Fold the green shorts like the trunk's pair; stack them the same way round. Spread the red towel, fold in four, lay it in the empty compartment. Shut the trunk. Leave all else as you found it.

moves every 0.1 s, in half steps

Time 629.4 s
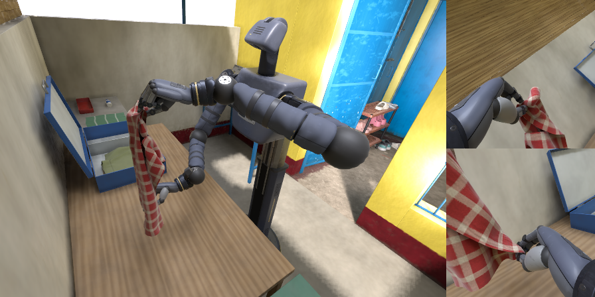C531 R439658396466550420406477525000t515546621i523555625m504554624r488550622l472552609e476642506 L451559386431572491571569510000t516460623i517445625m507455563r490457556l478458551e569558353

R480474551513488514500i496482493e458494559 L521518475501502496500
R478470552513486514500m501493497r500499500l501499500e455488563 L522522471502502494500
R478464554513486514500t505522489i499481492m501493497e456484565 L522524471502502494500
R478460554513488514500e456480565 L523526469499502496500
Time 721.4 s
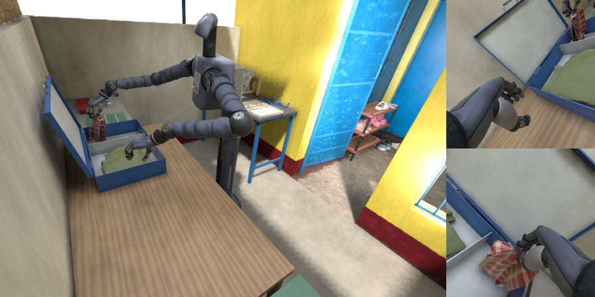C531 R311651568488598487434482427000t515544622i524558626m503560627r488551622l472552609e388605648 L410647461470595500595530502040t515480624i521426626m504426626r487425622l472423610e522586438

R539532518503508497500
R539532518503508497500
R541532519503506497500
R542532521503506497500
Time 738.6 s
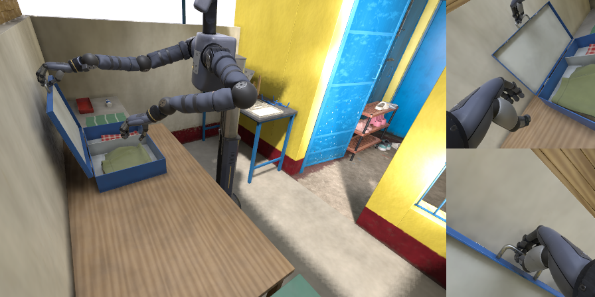C531 R301581502449579467434439457000t516541623i522553624m504554624r488556621l473556609e385570597 L410619461470595500595530502040t515480624i521426626m504426626r487425622l472423610e522559438

R534482519501500498500l501498500
R543480526501500496500
R550480530
R557476534502500499500t503527487
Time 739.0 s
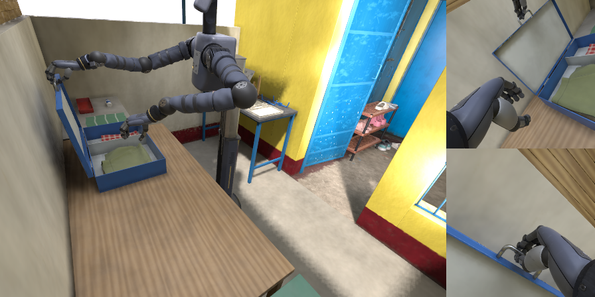C531 R310580508450580468433440456000t516541623i522553624m504554624r488556621l473555609e384573605 L410619461470595500595530502040t515480624i521426626m504426626r487425622l472423610e522559438

R561478537503500497500
R561482537501500496500t503528486r500497499
R561484535501500496500
R563484537e500510541
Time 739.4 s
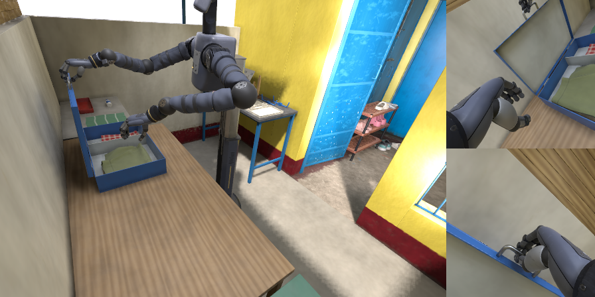C531 R321579515452582469431443456000t516540623i522553624m504554624r488556621l473555609e384578614 L410619461470595500595530502040t515480624i521426626m504426626r487425622l472423610e522559438

R563486537503500497500e502508540
R561488535503500497500e503508536
R561490535501500496500t503528486m500496498l500499500e505510536
R563494537501500496500e505512536
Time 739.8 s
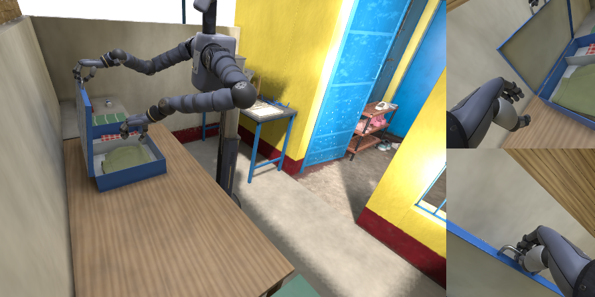C531 R332580522454584470429445455000t516540624i522553624m504554624r488556621l473554609e385581622 L409619461470595500595530502040t515480624i521426626m504426626r487425622l472423610e522559438

R565496538503500495500e505510535
R565498538e508510533
R563500535503498497500e508510533
R561502535503498495500e508510531
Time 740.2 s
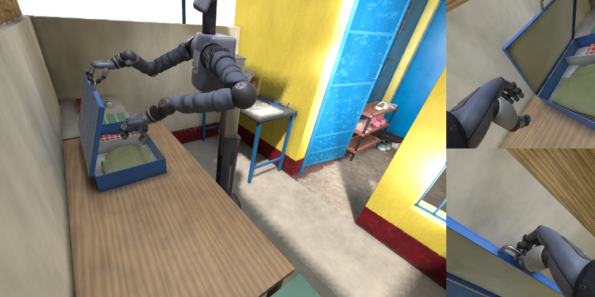C531 R342583529456585472428448454000t516540624i522553624m504554624r488556621l473554609e387584630 L409619461470595500595530502040t515480624i521426626m504426626r487425622l472423610e522559438

R563504535502500494500e509510529
R563506535502500494500e511512530
R563510535503500495500e511512528
R561512535503500495500e513512528
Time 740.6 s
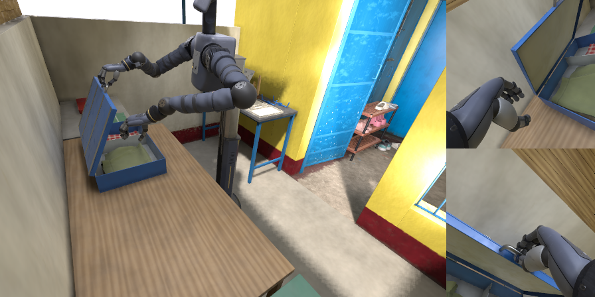C531 R354588536460588474426452452000t516540624i522553624m504555624r488556621l473554609e390587636 L409619461470595500595530502040t515480624i521426626m504426626r487425622l472423610e522559438

R561514535e515514529
R559516534503500497500e515514529
R556516531503500495500e514512524
R547512525502500494500e511510520
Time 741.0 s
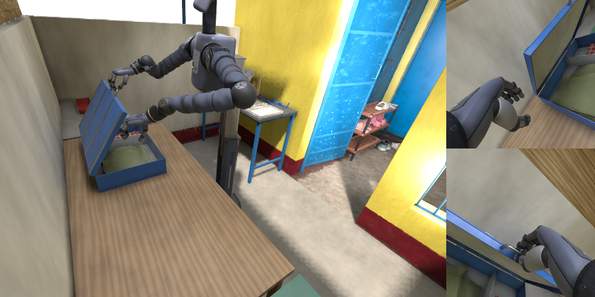C531 R363594542462589476425455452000t516540624i522554624m504556624r487557622l473554609e394591642 L409619461470595500595530502040t515480624i521426626m504426626r487425622l472423610e522559438

R533502515e505504512
R523494508e499500504
Re498498499
hold
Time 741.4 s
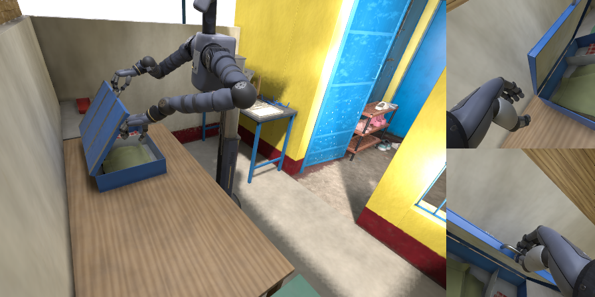C531 R364596543463590476424456452000t516540624i522554624m504556624r487557622l473554609e395591643 L409619461470595500595530502040t515480624i521426626m504426626r487425622l472423610e522559438

R517490505
R528500511
R540510521
R551520528
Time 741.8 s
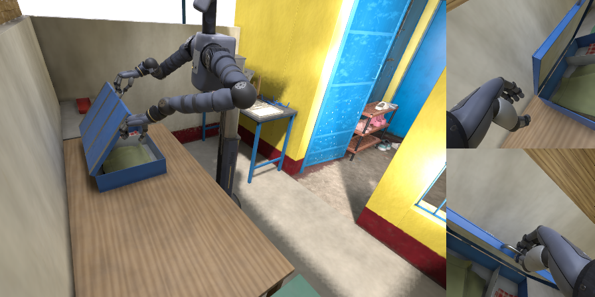C531 R368598546463590476424456452000t516540623i522554624m504556624r487557622l473554609e397593645 L409620461470595500595530502040t515480624i521426626m504426626r487425622l472423610e522559438

R556528531499500502500
R556532531
R554534529e528518534
R554536529e530516535
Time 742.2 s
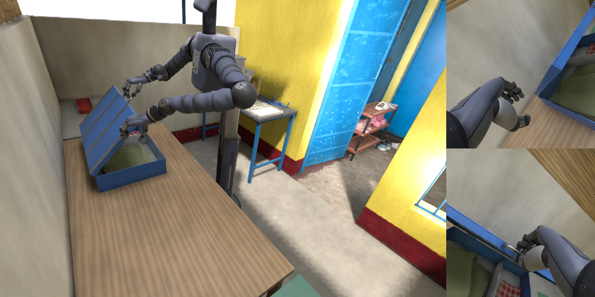C531 R376607551461589476425454452000t516540623i522555624m504556624r487558622l473554609e403597652 L409620461470595500595530502040t515480624i521426626m504426626r487425622l472423610e522559438

R553540528498500499500e534516536
R553542528e536514534
R551544528e537514532
R549546525500498500500e537512531
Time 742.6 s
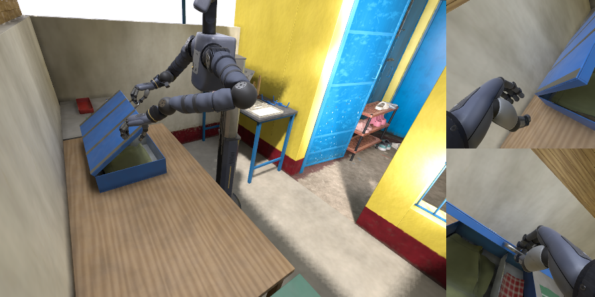C531 R383617556460588475426453452000t516541623i522555624m504556624r487558622l473555609e410600659 L409619461470595500595530502040t515480624i521426626m504426626r487425622l472423610e522559438

R547548525e537510531
R547550525498500501500e538510529
R546554522e538510527
R544556522498500501500e539510525
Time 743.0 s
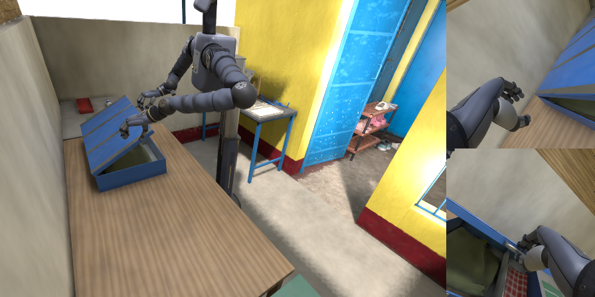C531 R389627559458587474427451452000t515542623i522555624m504556624r487558622l473555610e418602665 L409619461470595500595530502040t515480624i521426626m504426626r487425622l472423610e522559438

R542556521495500503500e538508522
R538556520495500503500e535508517
R537556518495500503500e534508513
R535556517497500503500e530508510
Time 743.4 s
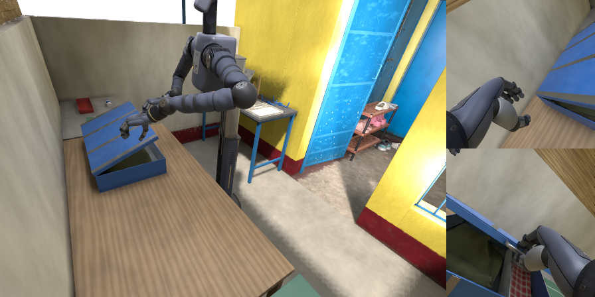C531 R394640563454584471430446454000t515542623i522555624m504556624r487558622l473556610e425603668 L410619461470595500595530502040t515480624i521426626m504426626r487425622l472423610e522559438

R531554514497500503500r501494498l500497499e528510505
R529554514496498501500e527510501
R529554514496498501500e524510502
R526552511496500501500e521512497
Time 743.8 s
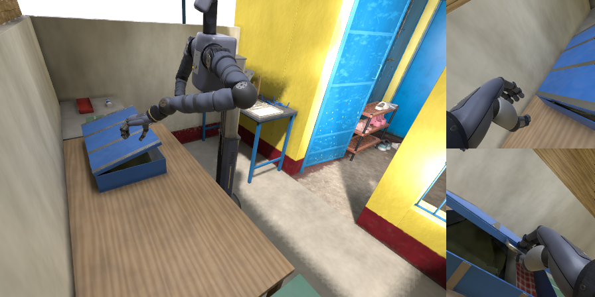C531 R397650564450581469432441455000t515542623i522554624m504555624r488557622l473556609e429605669 L410619461470595500595530502040t515480624i521426626m504426626r487425622l472423610e522559438

R524550510496500501500e518512494
R522546510e517510492
R521544508498500499500e517512492
R519538507498500499500e515512491
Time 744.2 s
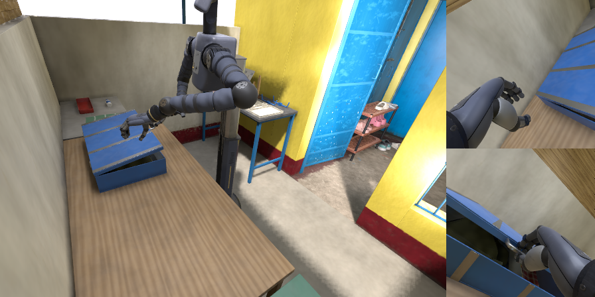C531 R398659565448579468434439457000t515542623i522554624m504555624r488557622l472556609e432607668 L410619461470595500595530502040t515480624i521426626m504426626r487425622l472423610e522559438

R519532507496500499500t504525487l502497499e510510492
R517520505e507504496
hold
hold
hold
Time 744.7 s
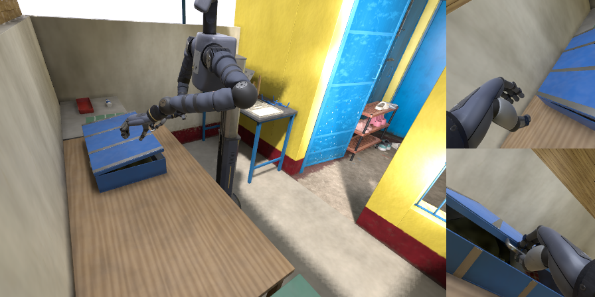C531 R399661566447578467434437458000t515542623i522554624m504555624r488557622l473556609e433608667 L410619461470595500595530502040t515480624i521426626m504426626r487425622l472423610e522559438

R515512504499498498500
R515518504
R515524504498500499500
R515528504498500499500
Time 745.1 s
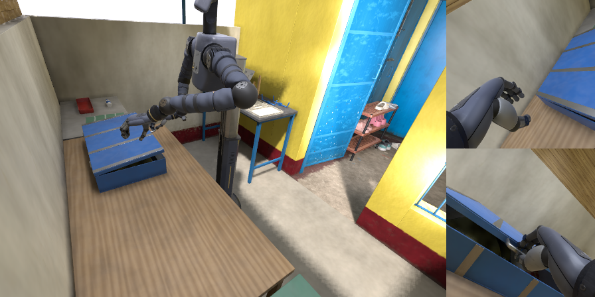C531 R399663566446577466435436458000t515542623i522554624m504554624r488557622l473556609e434609666 L410619461470595500595530502040t515480624i521426626m504426626r487425622l472423610e522559438

R515530504498500499500
R515530504
R514532504
R512532503m500497499l501498499
